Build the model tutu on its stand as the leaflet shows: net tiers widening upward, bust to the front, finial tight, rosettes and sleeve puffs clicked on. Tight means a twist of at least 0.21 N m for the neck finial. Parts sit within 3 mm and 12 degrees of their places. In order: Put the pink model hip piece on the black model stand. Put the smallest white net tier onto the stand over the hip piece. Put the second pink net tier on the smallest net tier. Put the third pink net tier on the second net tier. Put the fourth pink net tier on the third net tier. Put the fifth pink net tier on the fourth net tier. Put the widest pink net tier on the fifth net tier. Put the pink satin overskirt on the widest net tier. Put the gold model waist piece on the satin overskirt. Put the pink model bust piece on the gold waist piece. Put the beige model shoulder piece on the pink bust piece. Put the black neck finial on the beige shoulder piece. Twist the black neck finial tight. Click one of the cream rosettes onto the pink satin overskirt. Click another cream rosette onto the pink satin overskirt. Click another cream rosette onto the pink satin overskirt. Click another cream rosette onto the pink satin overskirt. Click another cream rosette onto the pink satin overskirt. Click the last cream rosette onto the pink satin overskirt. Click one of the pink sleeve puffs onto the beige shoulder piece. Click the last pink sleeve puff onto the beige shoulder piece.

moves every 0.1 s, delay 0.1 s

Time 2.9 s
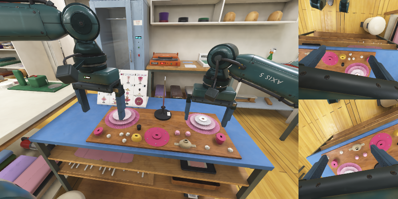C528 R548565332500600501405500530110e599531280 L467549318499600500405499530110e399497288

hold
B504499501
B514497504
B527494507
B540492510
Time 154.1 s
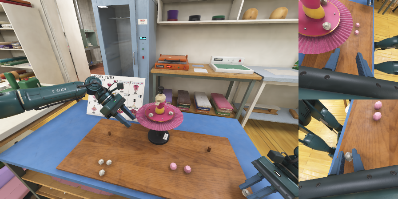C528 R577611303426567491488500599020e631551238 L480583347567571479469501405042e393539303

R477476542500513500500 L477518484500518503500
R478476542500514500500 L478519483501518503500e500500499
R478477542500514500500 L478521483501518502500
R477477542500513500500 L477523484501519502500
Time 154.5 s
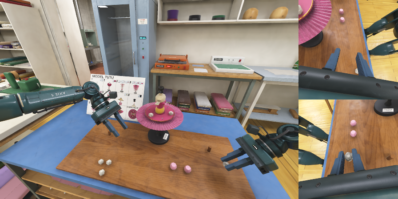C528 R568601319426567504506501600020e629549245 L471590341557574464447500415042e392540303

R478477541501513500500 L477525484501518502500
R478476542501513500500 L477526483502518502500
R478477541500513500500 L477526484502518502500
R477478542500513500500e482486526 L477527484502518502500
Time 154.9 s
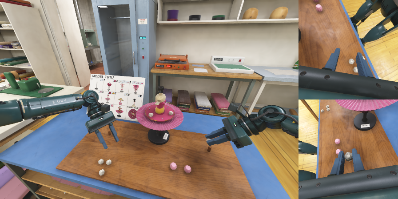C528 R558590338428567518525501597020e623545256 L461601334544576452425501433042e392543302

R476480542501511500500e479483527 L477527484502518502500
R474481542501510500500e474487531 L477527484502518502500
R473483542500508499500 L478525485502516501500
R471485542500506499500 L486516491501510501500
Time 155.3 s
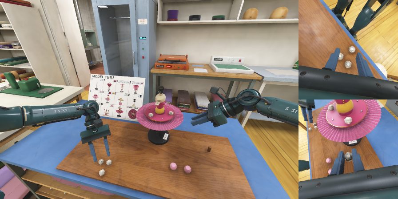C528 R545581359432567530542501591020e610538272 L450614326526578444409501459042e391546301

R469487542501505500500
R468490542
R470493539
R480496523
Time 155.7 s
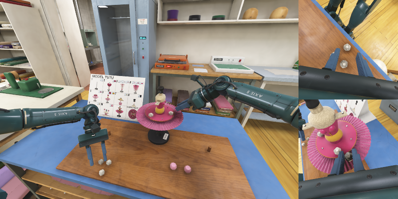C528 R533576375434567533545501589020e595538283 L448616325524579443408500462042e391546301

hold
hold
R501501500
hold
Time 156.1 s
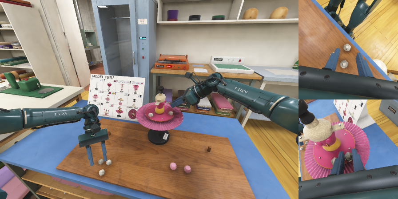C528 R529575379434567534546500589020e585538287 L448615325524579443408500461042e391546302

hold
R488504507
R477508513
R481508510
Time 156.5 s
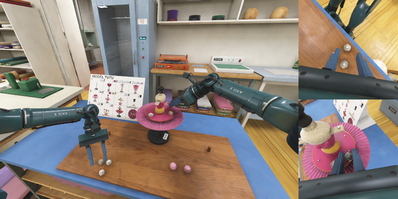C528 R524577381434567533545500589020e578540290 L448615325524579443408500461042e391546301

R494506504
R500505501
R499505500
R497506500
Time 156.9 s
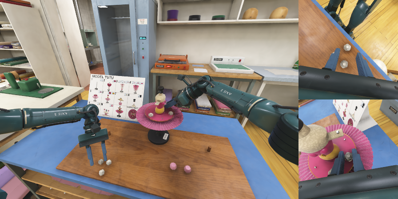C528 R522580382434567534546500589020e575542291 L449615325524579443408500461042e391546301

R499507500
R499507500
hold
hold
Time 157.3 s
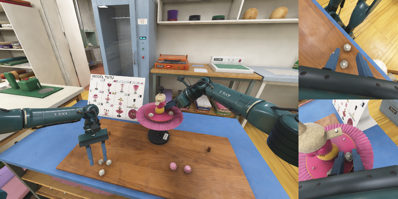C528 R522581383434566535546500589020e575542291 L448615325524579443408500461042e391546302

hold
R499502499
R500500500
hold
R500499500
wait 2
R500501500 L503507493
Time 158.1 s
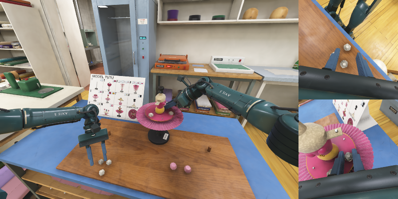C528 R522581383434567534546500589020e575542291 L449615325524579443408500461042e391546301

R500502500500500500515 L507513487
R500502500500500500512 L509516484
L508515485
L505513491
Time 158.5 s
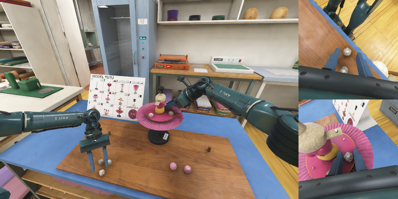C528 R522581383434567534546500589031e575542291 L451620320524579443408500461042e391548301

R502499498 L502511497500500500460
R508488495 L500506499500500500460
R515476491500501500538 L499503499500500500464
R519479483499504499500
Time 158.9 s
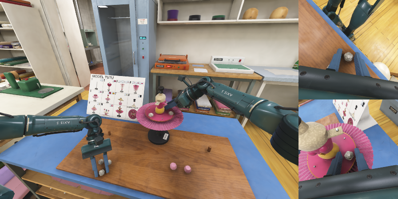C528 R525577381434567534546500589032e581539289 L453624318524579443408500461023e391549301

R520490475499507499500e547479479
R522498470499510499500
R524502464499512499500
R524504459499512499500 L500495501500499500500
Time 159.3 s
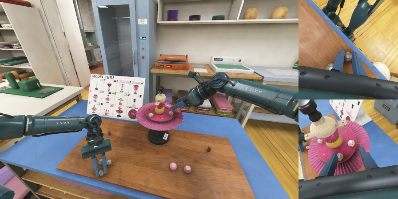C528 R534573370440568542557500582065e602529277 L452624318524578443408500461020e391549301

R524504458499512500500 L501479504500498500500
R524504458499513500500 L504466512500494500500
R524504458499513499500 L507466523500488500500
R524505458498513499500 L509470532500483500500e502490503
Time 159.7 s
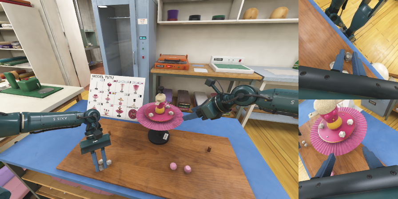C528 R546575352450568553572499569070e615517260 L454614322528579445411500455020e390546300

R524505458498513499500e514477463 L510473535500482500500e505490506
R525505459498513499500e521497462 L511474534500482500500
R525505459498513499500e527515460 L512474535500482500500
R520504468499511499500e523521467 L513474535500482500500
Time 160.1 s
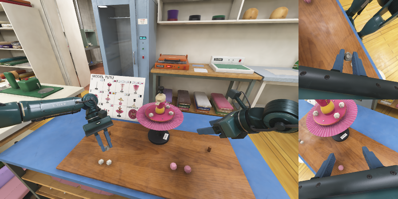C528 R557577333462570561585500553070e624514243 L458602337542579455427500432020e393542303

R510502485 L515474536500482499500
R503502497 L518475537500483499500
R500501501 L522476537500484500500
R501501501499500500500 L527478535500485500500
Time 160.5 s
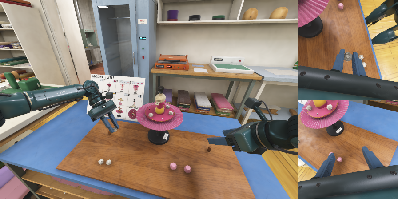C528 R561578327467570563588500547070e627517239 L465590353553578467447500415020e399540308

L531479534501487500500
R500500500 L534482532501489500500
L538484531500491500500e535492520
L541486528500493500500e540490520
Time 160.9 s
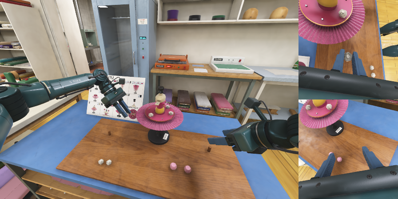C528 R561578327467571562588500547070e627517239 L480581368558579477464500407020e412537317

L544488526500495500500
L536492520501497500500
L518497509
L503500502
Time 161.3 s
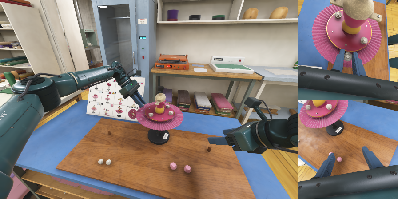C528 R561577327467571562588500547070e627517239 L496576378559579481470500405020e427534323

hold
hold
L500500500
hold
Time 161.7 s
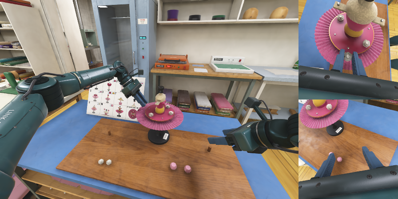C528 R561577327467571562588500547070e627517239 L496576378559579482470500405020e426534323

L506501499
L518503496
L522505494
L513505496
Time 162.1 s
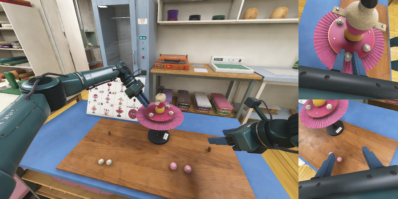C528 R561577327467571562588500547070e627517239 L502577377559579481470500405020e429535324

L503505499
L499505499
L500506499
L500507500
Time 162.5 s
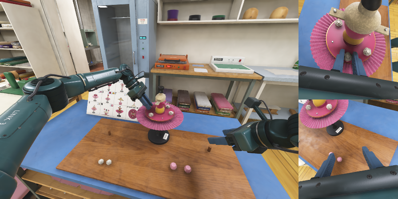C528 R561577327467571562588500547070e627517239 L503579376559579482470500405020e429535324

L500507500
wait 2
L500501500
L500499500
hold
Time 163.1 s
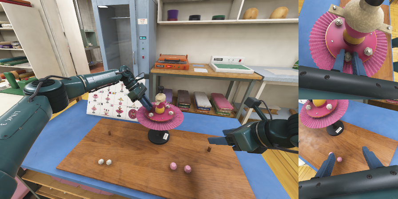C528 R561577327467571562588500547070e627517239 L503581376559579482470500405020e429536324

L500498500
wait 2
L500500500
L500501500500499500514
L500501500500499500512
L500501500499500500500
hold
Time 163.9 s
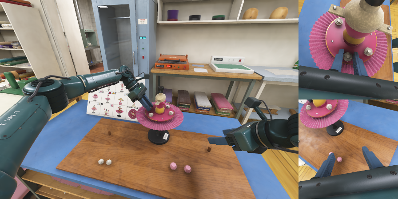C528 R561577327467571562588500547070e627517239 L503581377559579482471500404032e429536324

L498498500
L493486502
L485475502500500499510
L475482493500501498500
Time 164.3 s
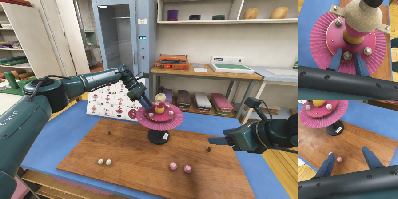C528 R561577327467571562588500547070e627517239 L502578377559579481470500404032e429535324

L467498482499503496500
L463509477498503494500
L463515475498503494500e458508480
L464517474498504494500
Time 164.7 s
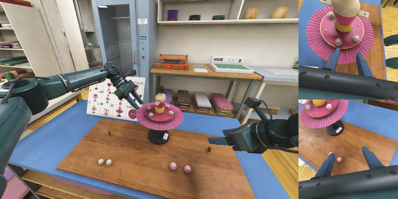C528 R561577327467571562588500547070e627517239 L486577369564574478467500405042e409537316

L464518474497504494500
L464522475497503495500
L465524475498503495500
L467525476498503495500
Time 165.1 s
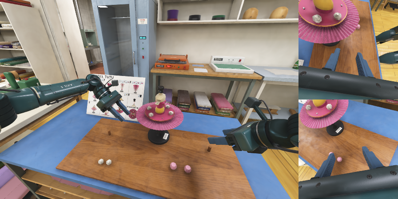C528 R561577327467571562588500547070e627517239 L472584359568568473463500407042e398541308

L467527477497503495500
L468529477497503495500
L469531477498503496500
L469532478498503496500
